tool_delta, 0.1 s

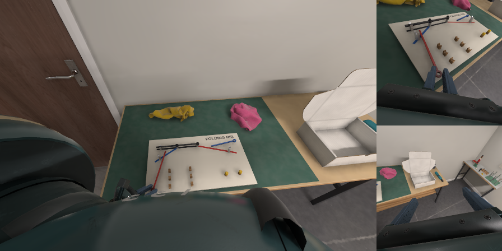R 602 66 -146, 46 48 75, 87 -43 -25, 110. L -139 591 198, 51 61 61, 77 -2 -63, 17. Base. Head 24 48. Camera 633, 0 75 67, 100 0 0

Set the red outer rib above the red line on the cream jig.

R500500500 L529502486497503504483 B500500500
